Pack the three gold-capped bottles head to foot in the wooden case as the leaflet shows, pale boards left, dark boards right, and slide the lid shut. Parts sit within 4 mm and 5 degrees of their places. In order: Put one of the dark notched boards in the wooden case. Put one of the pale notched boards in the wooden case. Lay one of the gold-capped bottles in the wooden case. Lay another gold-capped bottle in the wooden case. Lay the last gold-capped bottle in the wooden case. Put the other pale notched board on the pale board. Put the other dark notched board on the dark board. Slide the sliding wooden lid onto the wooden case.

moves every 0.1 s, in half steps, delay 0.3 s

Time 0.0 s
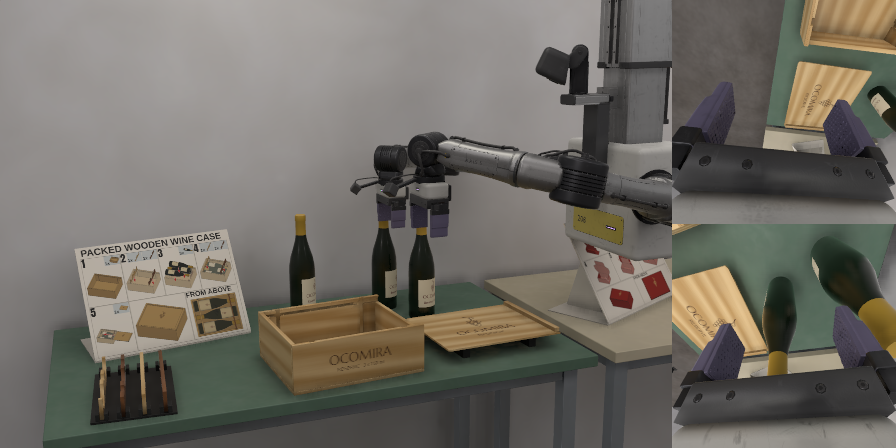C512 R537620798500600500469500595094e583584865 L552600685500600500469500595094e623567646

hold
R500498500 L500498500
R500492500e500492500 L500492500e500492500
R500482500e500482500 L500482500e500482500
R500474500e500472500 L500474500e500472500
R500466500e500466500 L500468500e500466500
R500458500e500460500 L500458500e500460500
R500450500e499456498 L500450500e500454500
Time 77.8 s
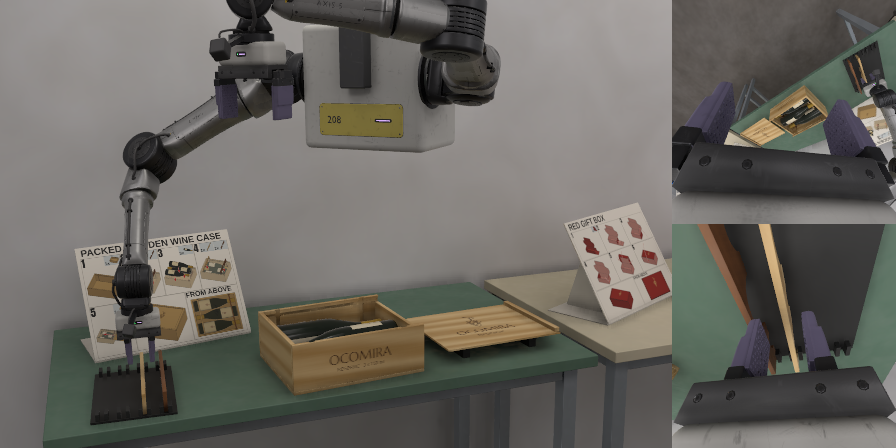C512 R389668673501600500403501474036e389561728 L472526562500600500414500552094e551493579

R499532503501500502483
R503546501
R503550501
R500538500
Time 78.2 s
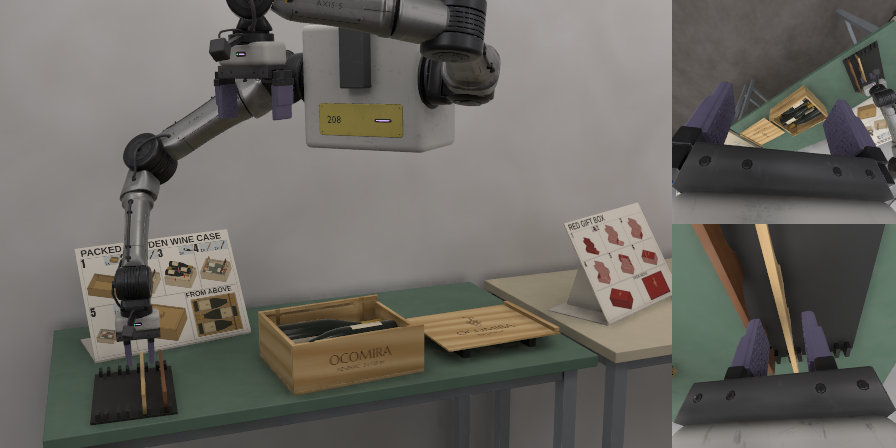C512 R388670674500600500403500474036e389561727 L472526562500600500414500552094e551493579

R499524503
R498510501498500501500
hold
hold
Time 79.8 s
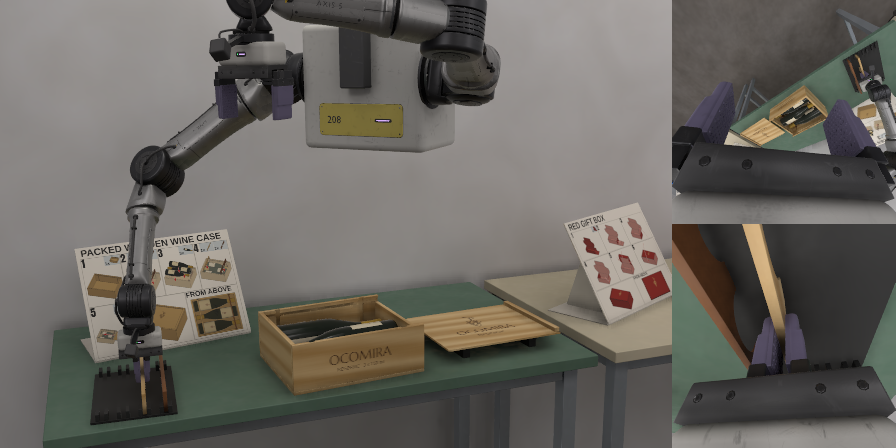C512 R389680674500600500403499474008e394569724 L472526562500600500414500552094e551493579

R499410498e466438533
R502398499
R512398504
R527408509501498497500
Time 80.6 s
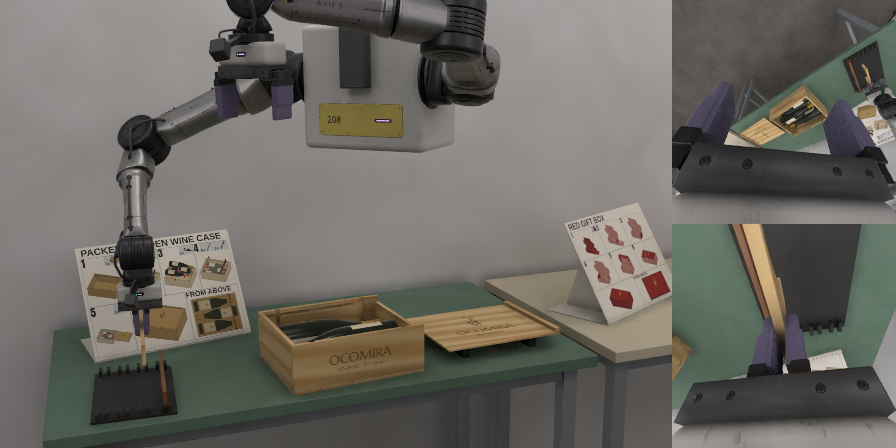C512 R391650675499600499404499474008e384550736 L472526562500600500414500552094e551493579

R606474534499496498500
R606480534497496499500
R606488534497494499500
R606494534e509526494
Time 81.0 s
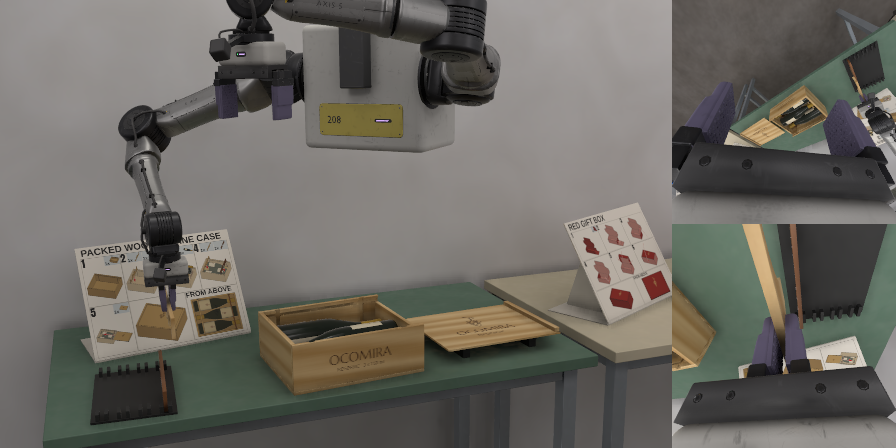C512 R407639680500600498404500471008e383546743 L472526562500600500414500552094e551493579

R607502533499496498500e512536487
R606508534497494499500e518546485
R606516534497494499500
R604522534497496499500
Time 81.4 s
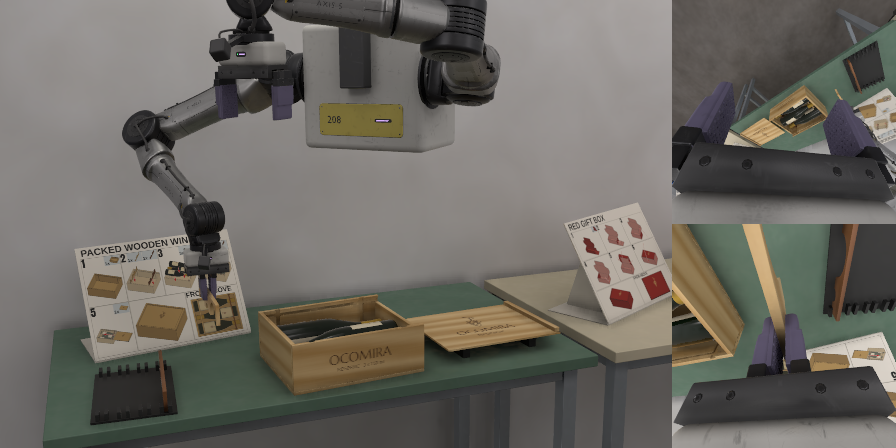C512 R426636686500600497405499468008e385550745 L472526562500600500414500552094e551493579

R603528533499496498500
R600532531499496498500
R588532528497496499500
R572530523498496501500
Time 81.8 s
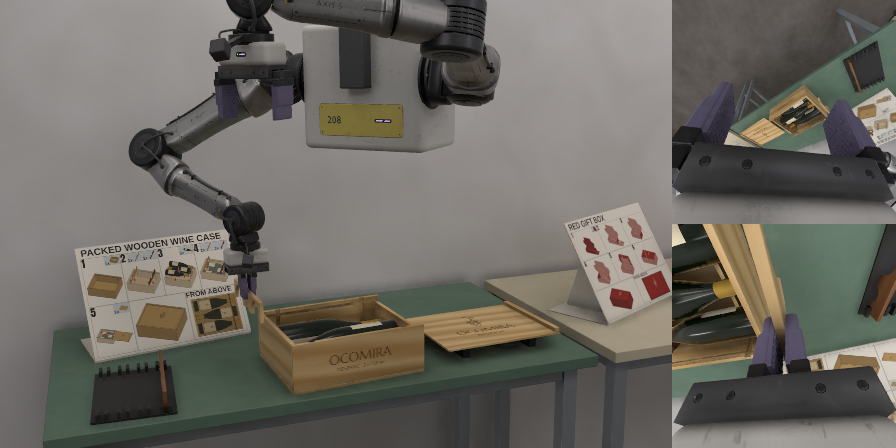C512 R451639694501600495406499465008e390561741 L472526562500600500414500552094e551493579

R550522519
R532514511500498500500
R515506505
hold
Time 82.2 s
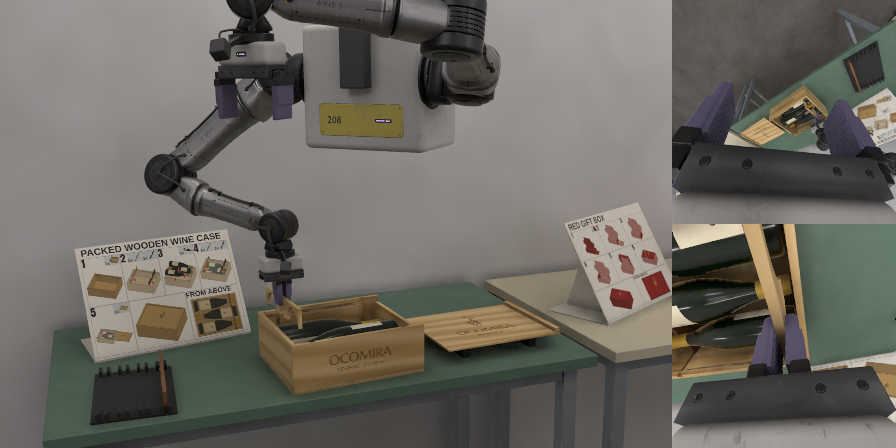C512 R468645700502600494407500463008e399575739 L472526562500600500414500552094e551493579

hold
hold
hold
R498504501
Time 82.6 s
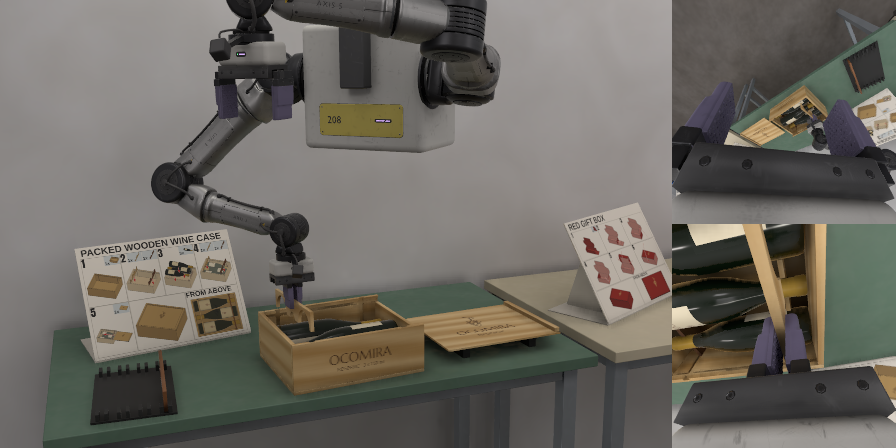C512 R474648702502600494408499461008e402578738 L472526562500600500414500552094e551493579

R498510501
R498516501
R500520500e502502493
R499520503
R499516503
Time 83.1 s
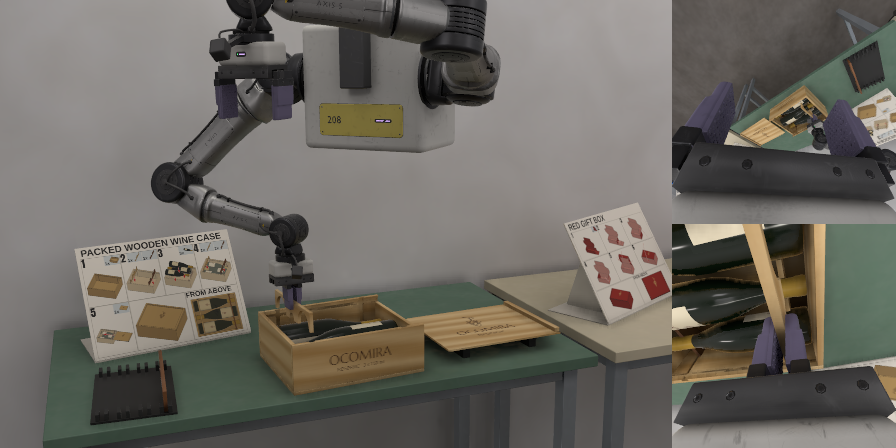C512 R473648702502600494408499461008e402578739 L472526562500600500414500552094e551493579

R499514503503500501500
R501512502
R500512500505500502500
R500512500505500502500
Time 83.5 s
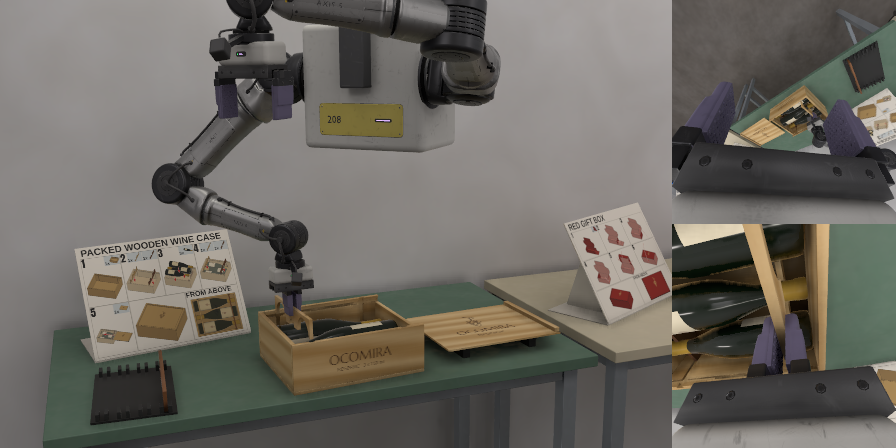C512 R473652702502600494408499462008e403579738 L472525562500600500414500552094e551493579

R500516500505500502500
R500518500505500502500
R501528497
R501538497
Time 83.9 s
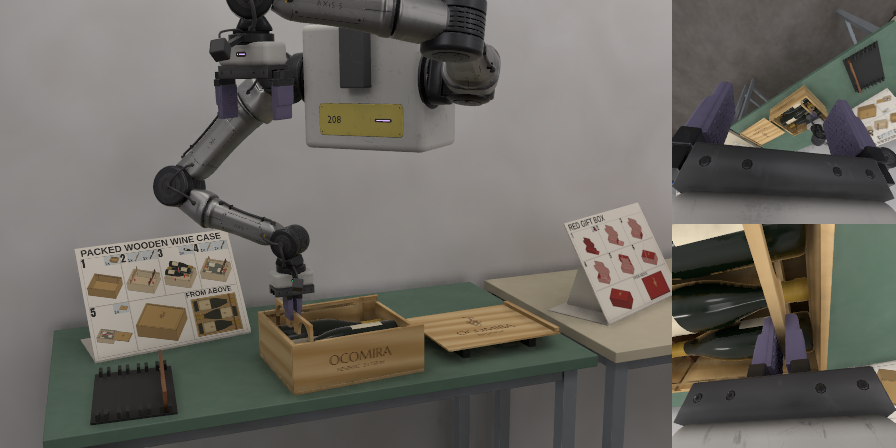C512 R473655702501600497408499462008e404580736 L472526562500600500414500552094e551493579

R500546500
R500544500
R500532500
R500518500
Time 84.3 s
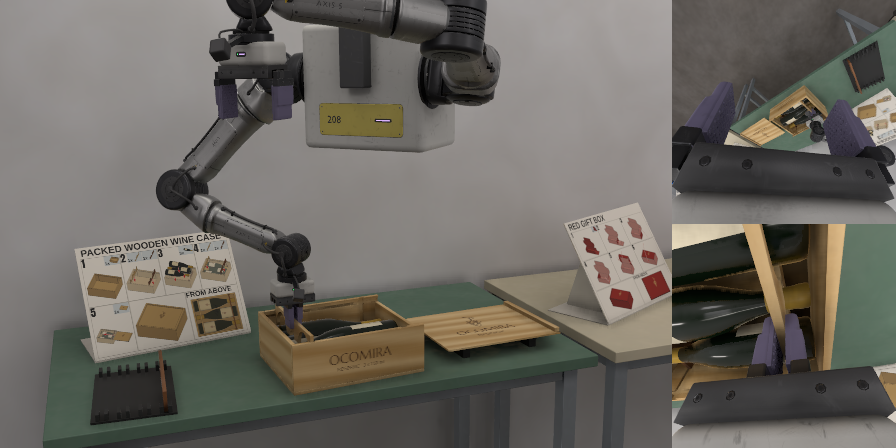C512 R473660702499600500408499462008e406583735 L472526562500600500414500552094e551493579

hold
R500502500
hold
hold
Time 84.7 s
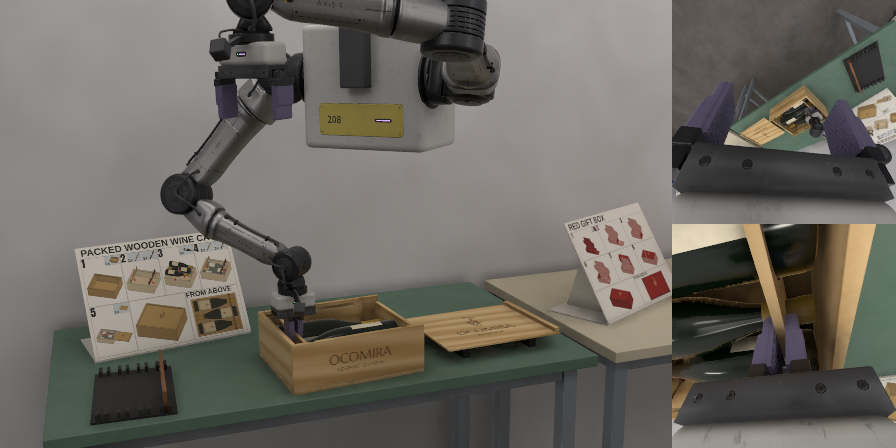C512 R473667702499600499408499462008e408585735 L472526562500600500414500552094e551493579

R500500500
hold
hold
hold
R500500500500500500512
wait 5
R500496500
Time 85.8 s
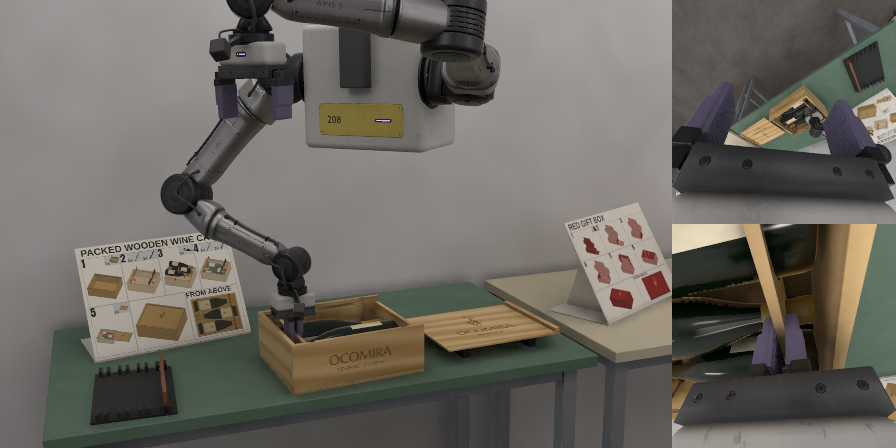C512 R473668702499600499408499462012e408585735 L472526562500600500414500552094e551493579

R500486500
R497472499
R495454498
R486440492500502500516
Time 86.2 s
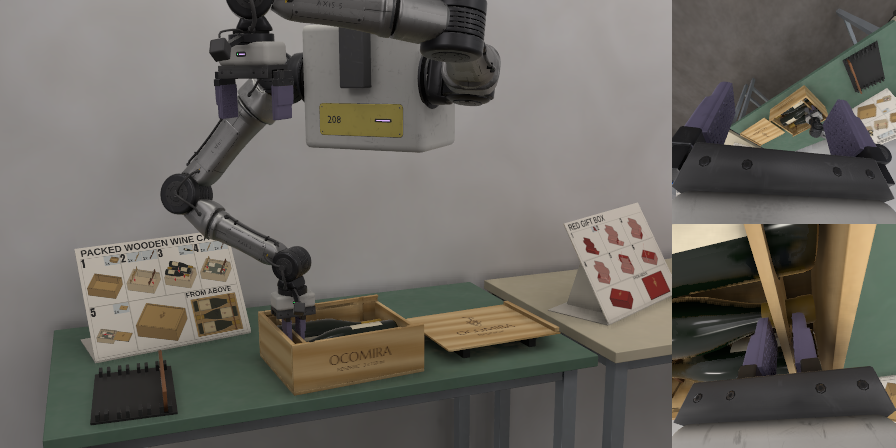C512 R473667702499600499408499462020e408585735 L472526562500600500414500552094e551493579

R470434484
R449440473502502499500
R430454463500504500500
R416470456500504500500e455444494
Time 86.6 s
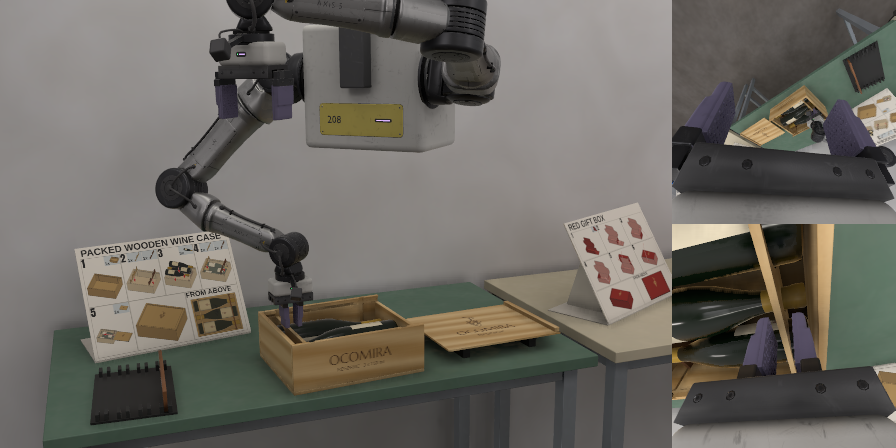C512 R471657701500600499407499462020e405582736 L472526562500600500414500552094e551493579

R408486452500504500500
R402496448500506500500
R403504450500506500500
R403512450500504500500
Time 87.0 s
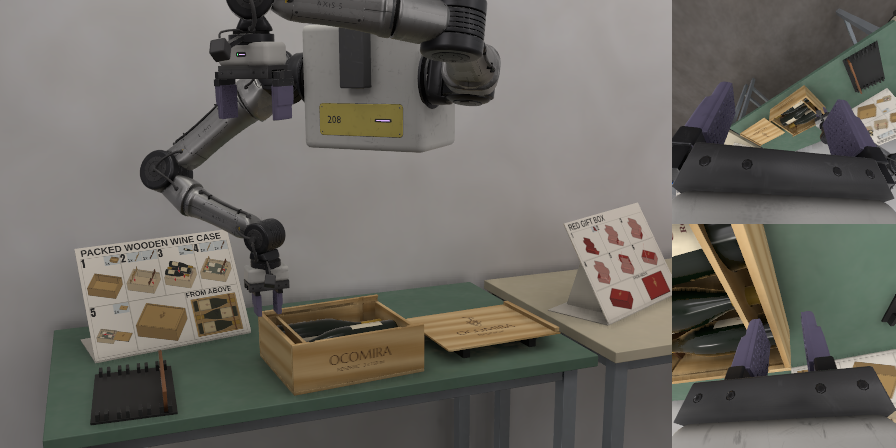C512 R457648693500600500407500464036e396571736 L472526562500600500414500552094e551493579

R405520449500504500500
R406528451500506500500
R410536452500506500500
R410542452e498498467
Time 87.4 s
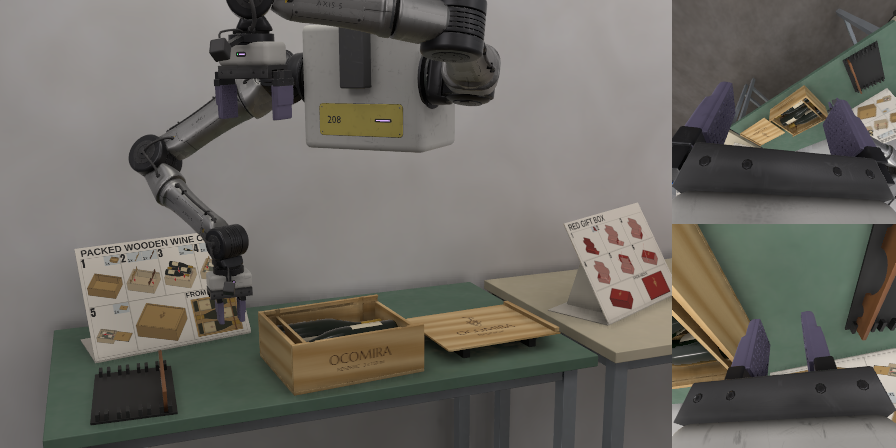C512 R439649684500600500405500467036e390563735 L472526562500600500414500552094e551493579

R413548455500504500500e501504463
R419548459499504503500e506510465
R432546464499504503500
R446538472500504500500
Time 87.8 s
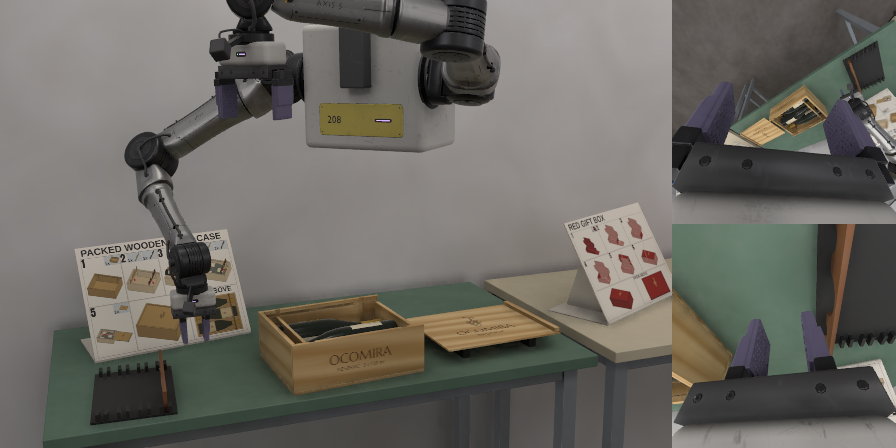C512 R418658672500600500404500471036e389561731 L472526562500600500414500552094e551493579

R462528480
R479516489
R492508497
hold
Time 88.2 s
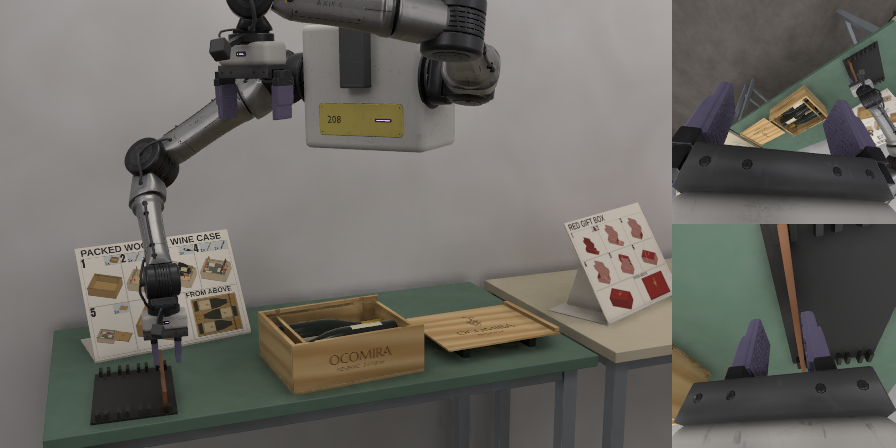C512 R404667665500600500403500474036e391564724 L472525562500600500414500552094e551492579

hold
hold
R500514500
R500530500500500500484
R503546501
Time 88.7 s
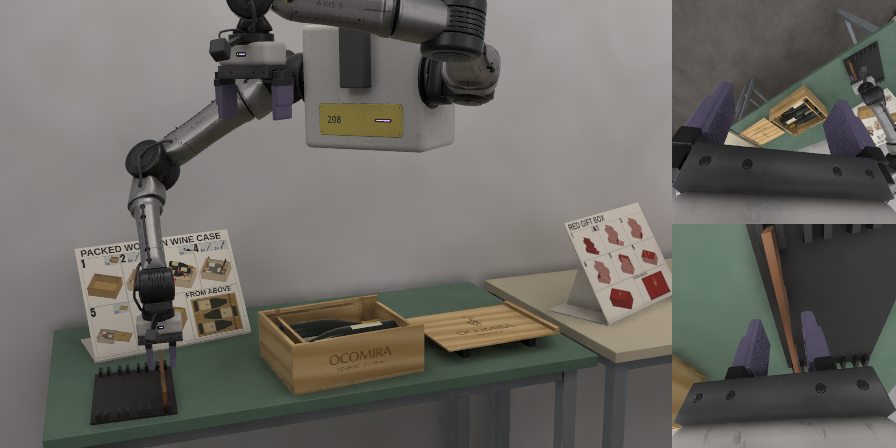C512 R403668664500600500403500474036e392565722 L472526562500600500414500552094e551493579

R501550502
R500538500
R500522500
hold
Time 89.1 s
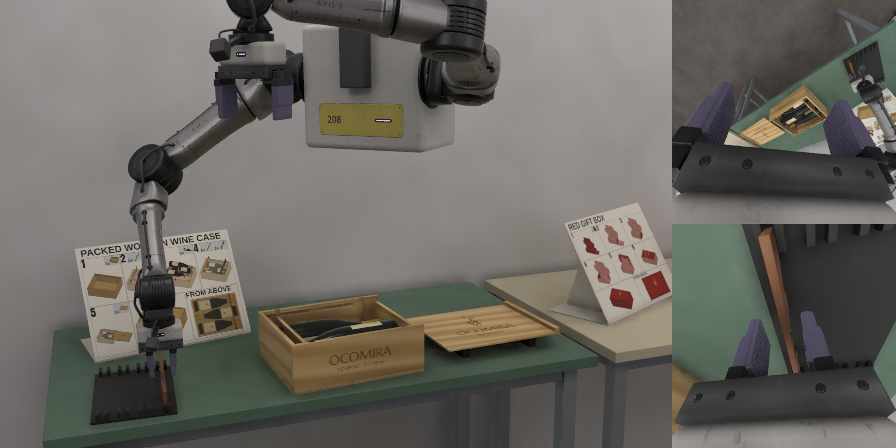C512 R403674665500600500403500474031e394568720 L472526562500600500414500552094e551493579

hold
R500500500
R500500500500500500480
hold
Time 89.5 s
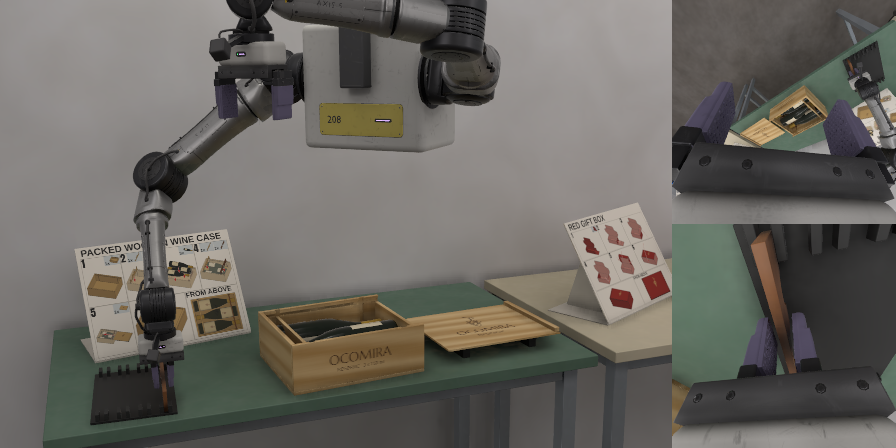C512 R403679665500600500403500474020e397572718 L472526562500600500414500552094e551493579

R500500500
hold
hold
hold
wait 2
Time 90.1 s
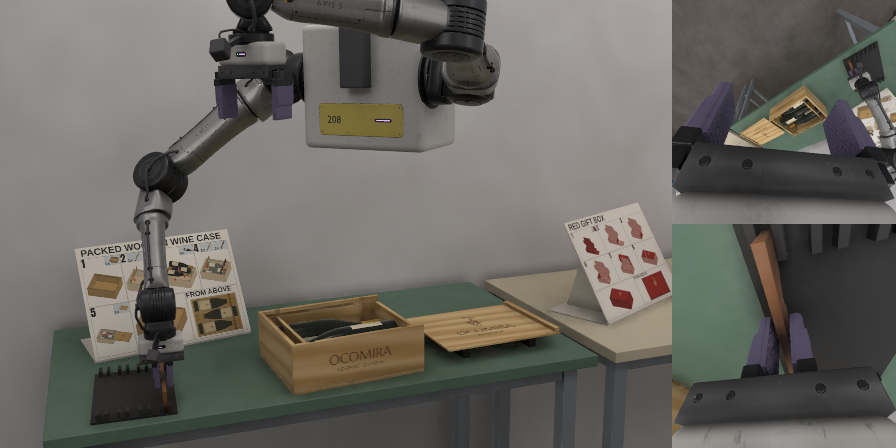C512 R403679665500600500403500474011e397572718 L472526562500600500414500552094e551493579

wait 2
R500488500
R500474500
R499452498
R499432498e469456521
R499408498e463444527
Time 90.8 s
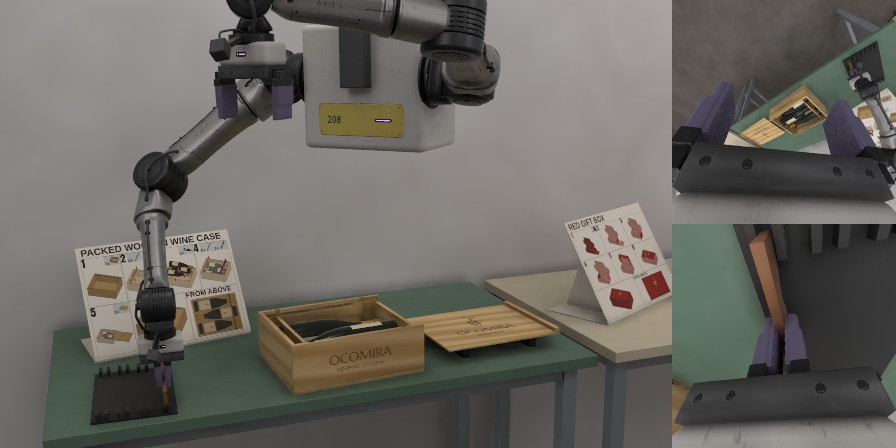C512 R403679665500600500403500474007e396571719 L472526562500600500414500552094e551493579

R501398502e463440532
R514402508500500500500
R529412512
R552428518500498500500
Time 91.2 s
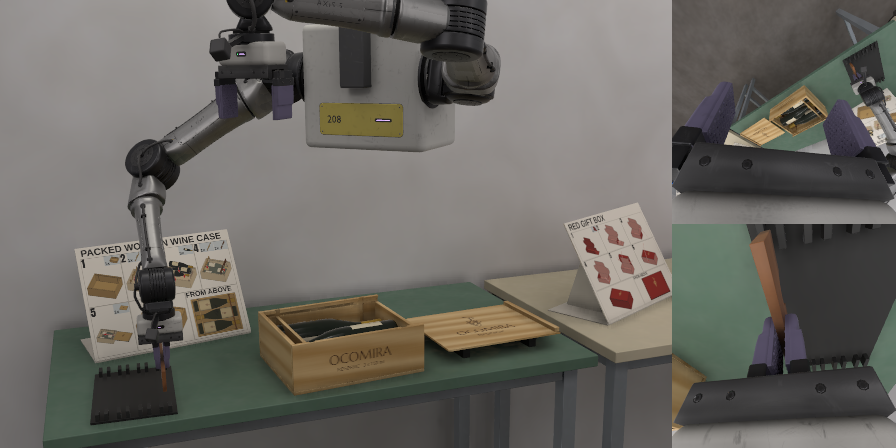C512 R403665664500600500403500474007e390563723 L472525562500600500414500552094e551492579

R570444524
R587460530499498498500
R597472535499498498500
R603478537499496498500
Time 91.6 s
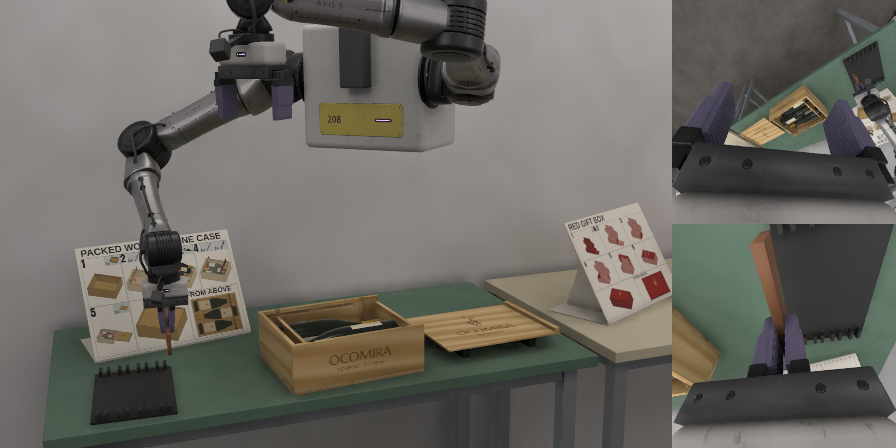C512 R408647667499600499404499474007e385554730 L472526562500600500414500552094e551492579

R605480538
R605482538500496500500e512528493
R605486538e516534485
R607488537499496498500
